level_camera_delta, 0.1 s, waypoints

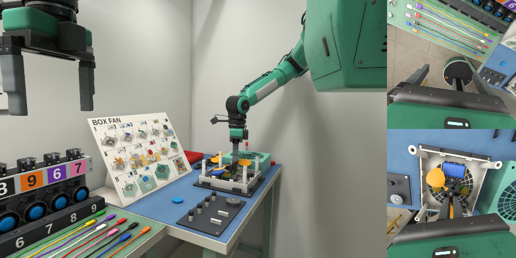R 167 234 912, -1 100 1, 18 0 98, 8. L -204 13 359, 0 100 0, 30 0 96, 110. Base. Camera 336, 0 13 99, 100 -1 0

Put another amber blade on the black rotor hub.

R500508500500500500492 L500500500500500500500 B500500500
